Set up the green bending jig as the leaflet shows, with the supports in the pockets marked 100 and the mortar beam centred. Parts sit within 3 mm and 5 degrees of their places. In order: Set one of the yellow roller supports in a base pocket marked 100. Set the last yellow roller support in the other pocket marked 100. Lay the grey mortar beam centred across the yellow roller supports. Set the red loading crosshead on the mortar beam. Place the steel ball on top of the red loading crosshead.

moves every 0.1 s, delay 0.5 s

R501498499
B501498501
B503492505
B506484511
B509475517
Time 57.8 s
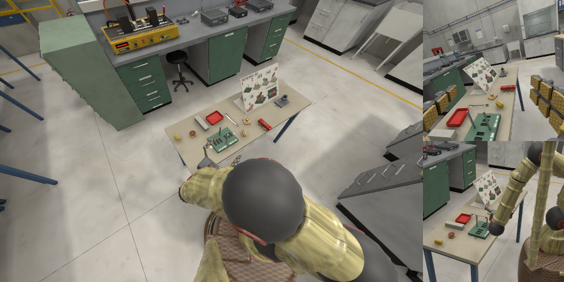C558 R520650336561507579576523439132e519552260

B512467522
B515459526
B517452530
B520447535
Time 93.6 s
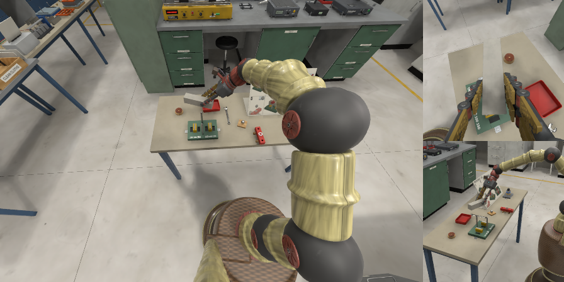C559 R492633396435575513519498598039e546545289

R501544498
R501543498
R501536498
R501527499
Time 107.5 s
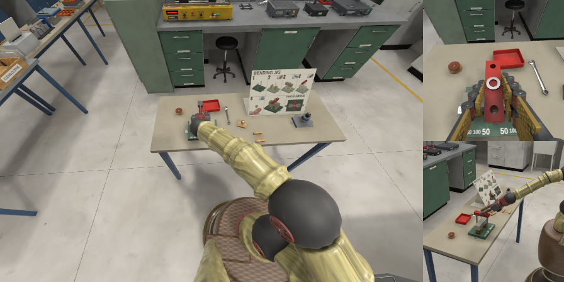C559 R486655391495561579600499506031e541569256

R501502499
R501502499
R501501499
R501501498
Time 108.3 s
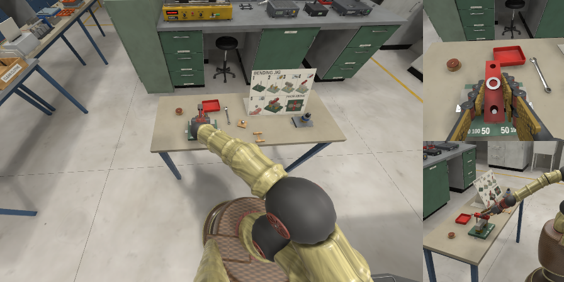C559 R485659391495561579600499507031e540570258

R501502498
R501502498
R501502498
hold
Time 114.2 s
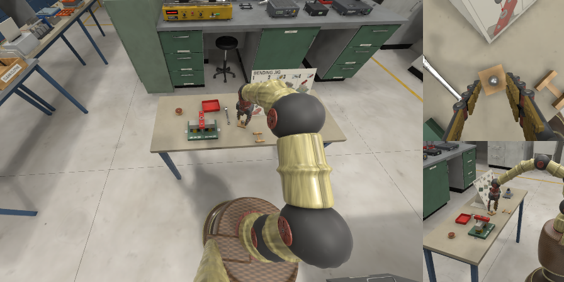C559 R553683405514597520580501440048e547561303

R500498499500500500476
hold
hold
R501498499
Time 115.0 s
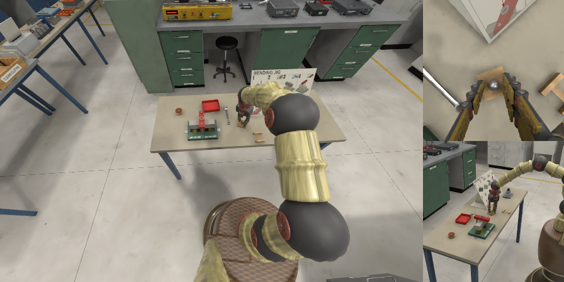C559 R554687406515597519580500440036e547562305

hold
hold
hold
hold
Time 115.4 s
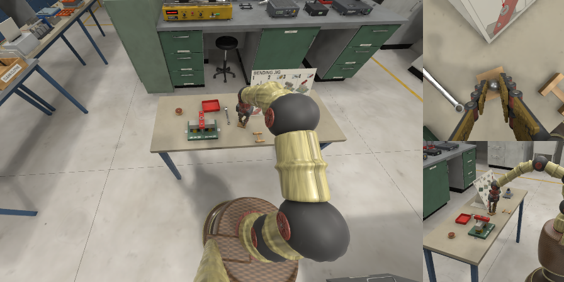C559 R554687406515597519580500440023e547562305

R500491499
R497483498500499500500
R488472497501497500500
R479466494500495500500
R470461493500494500500
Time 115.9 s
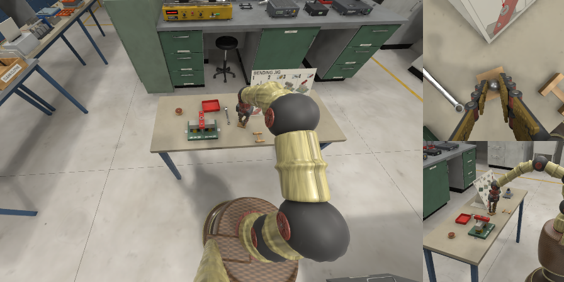C559 R554687406515597519580500440022e547562305

R464461492500493501500
R461461492500492501500
R461462490499491501500
R459464490499491500500
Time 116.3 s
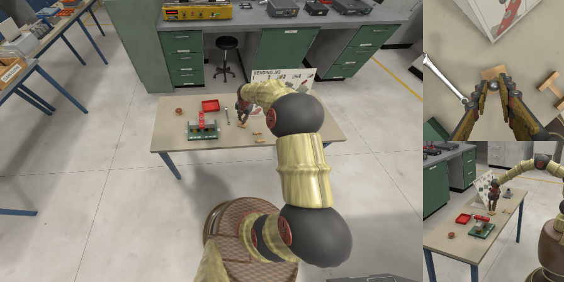C559 R549678405514597521582500443022e545557300

R457466490500491500500
R454471490500491501500
R452476489500491501500
R450485489500491501500
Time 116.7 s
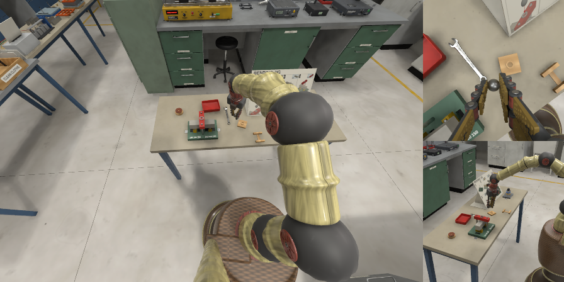C559 R534662402512597522588500452022e541551292

R449491489500491501500
R450496488500492501500
R453499488500493501500
R461500490500494501500
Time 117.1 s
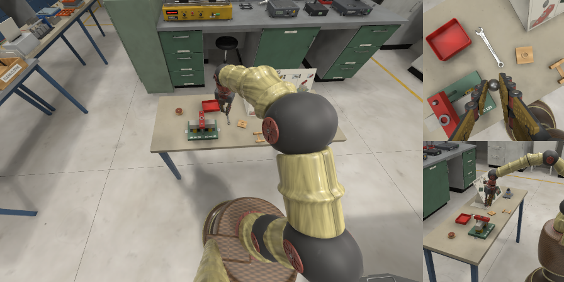C559 R515651398509597524593500464022e537547287

R471501493500495501500
R483504495
R493508497
R498509499
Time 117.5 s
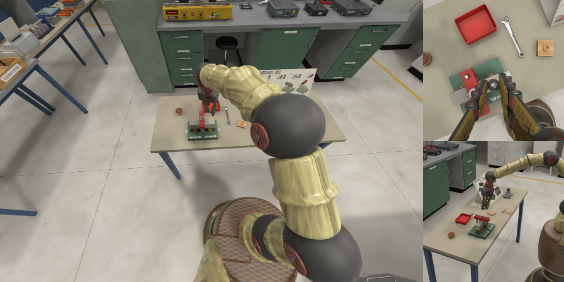C559 R494649393506597525597500475022e531547286

R500508499500499500500
R501504499
hold
hold
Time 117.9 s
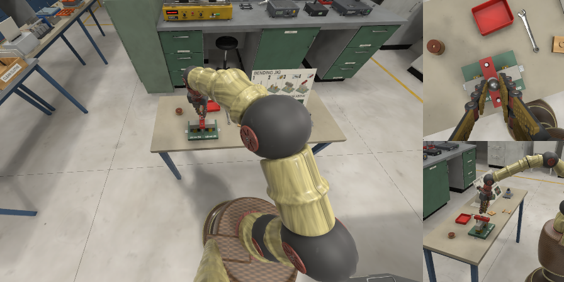C559 R486651391505597525598501479022e528548287

hold
R501500499
R501502499
R501503499501501500500
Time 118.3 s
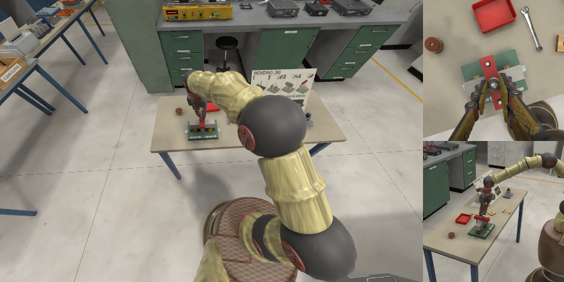C559 R485654392504597525598501480022e527548288

R501503499
R501503499
R501503499
R501502499
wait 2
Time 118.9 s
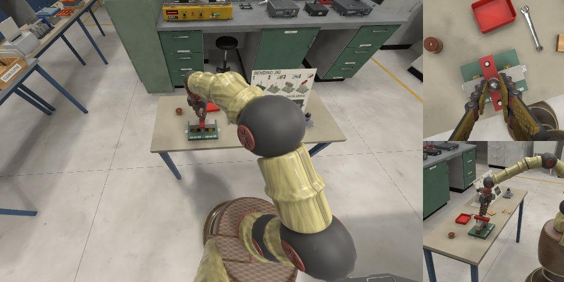C559 R485656392505597525598501479022e527549288

R501498499500500500513
hold
hold
hold
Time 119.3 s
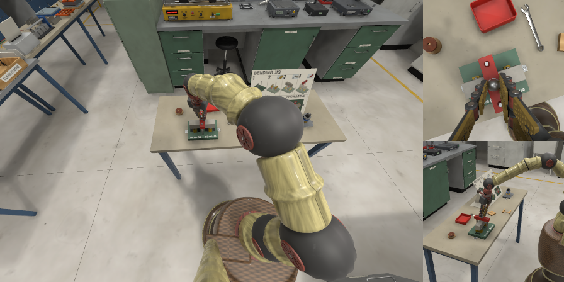C559 R485657392505597525598501479022e527549288

hold
hold
R501497499
R501491499
R501482499
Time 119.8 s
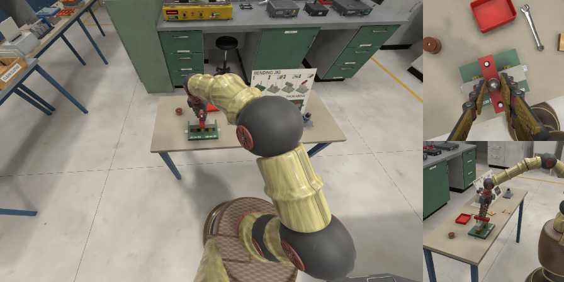C559 R485657392505597525598501479035e527549288

R502469497502500500500
R503459495504499500534
R505452491508499498500
R506453488511499497500
R506460486512499497500
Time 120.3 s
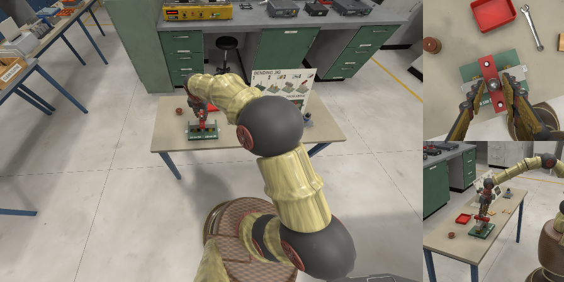C559 R485655392505597525598501479035e527548287

R505469488511499498500
R504479493508500498500
R503487496504500499500
R502494498
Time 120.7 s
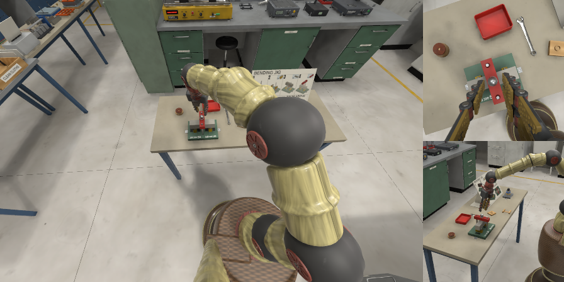C559 R487639389506594533598501480035e531542276

hold
hold
hold
hold
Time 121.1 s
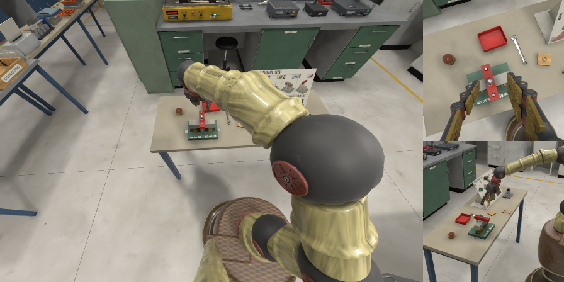C558 R488628386508588546598501481063e535539268

hold
hold
hold
hold
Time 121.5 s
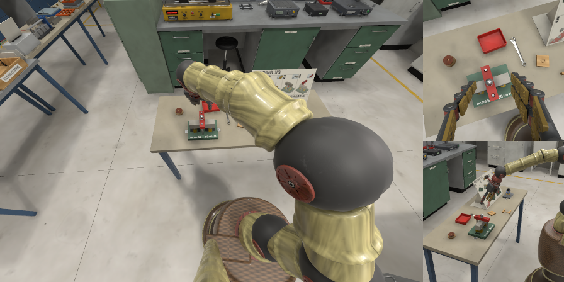C559 R488627386508588546598501481069e535539267

hold
hold
hold
hold
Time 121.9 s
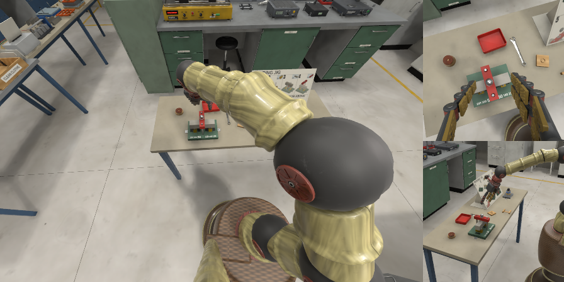C559 R488627386508588546598501481069e535539267

hold
hold
hold
hold
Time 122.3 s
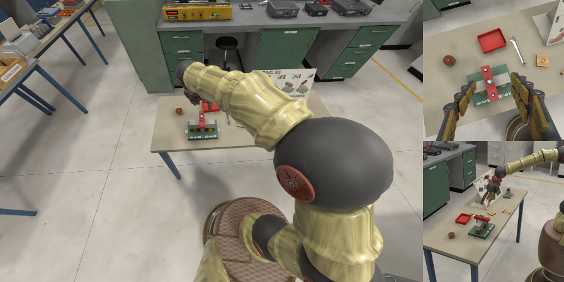C559 R488627386508588546598501481069e535539267

done
